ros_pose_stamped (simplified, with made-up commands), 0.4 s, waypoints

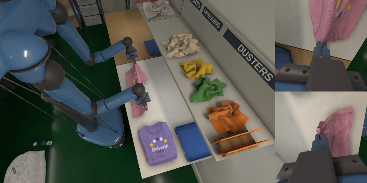R 469 -197 130, 19 0 -98, -98 1 -19, 4. L 483 220 137, 18 0 -98, -98 1 -18, 4. Base. Camera 348 -592 1002, 9 50 -86, 97 -23 -3
right_pose: {position: {x: 0.4690, y: -0.1975, z: 0.1300}, orientation: {x: -0.700, y: 0.708, z: -0.064, w: 0.069}}
right_gripper: {position: 0.0042}
left_pose: {position: {x: 0.4833, y: 0.2196, z: 0.1367}, orientation: {x: -0.701, y: 0.708, z: -0.063, w: 0.066}}
left_gripper: {position: 0.0042}
base: {forward: 0.0000, left: 0.0000, turn_left: 0.000}

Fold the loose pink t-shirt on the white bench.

right_pose: {position: {x: 0.4226, y: -0.1980, z: 0.1586}, orientation: {x: -0.700, y: 0.700, z: -0.099, w: 0.105}}
right_gripper: {position: 0.0058}
left_pose: {position: {x: 0.4377, y: 0.2191, z: 0.1697}, orientation: {x: -0.700, y: 0.700, z: -0.100, w: 0.100}}
left_gripper: {position: 0.0055}
base: {forward: -0.0002, left: 0.0000, turn_left: 0.000}
